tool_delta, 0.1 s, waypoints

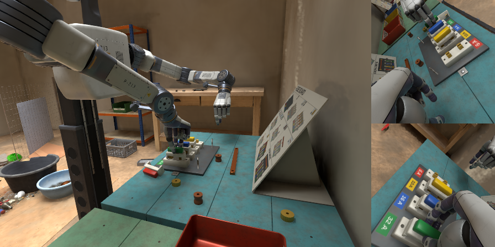R -47 265 677, 4 100 1, 40 -2 92, 12, tips 15 32 124, 24 59 125, 7 59 125, -10 43 56, -22 41 51. L 150 241 943, 0 100 0, 36 0 93, 13, tips 15 -27 125, 15 -67 125, 6 -43 74, -10 -40 66, -21 -39 60. Base. Camera 1138, -1 25 97, 100 5 0

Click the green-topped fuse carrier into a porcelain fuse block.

R500500496501501499488t503521493i498489496m498492496r500500500l500500500 L500500500500500500499t500500500i500500500m500500499r500500499l500500500 B500500500
